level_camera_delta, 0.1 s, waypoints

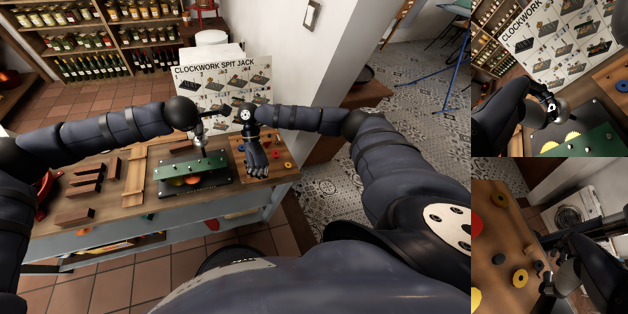R 65 546 313, -24 96 -15, 55 1 -84, 19, tips 17 23 107, 17 70 108, 6 44 75, -10 40 66, -21 39 60. L -129 429 398, -1 100 4, 23 4 -97, 8, tips 16 -35 124, 24 -59 125, 5 -58 125, -10 -43 56, -22 -42 51. Base. Camera 1402, 0 82 58, 100 0 0

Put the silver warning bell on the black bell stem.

R499500500t500500500i500500500m500500500r500500500l501500500 L501518500499501500492t500485495i499507498m500508496r501501501l501502502 B500500500
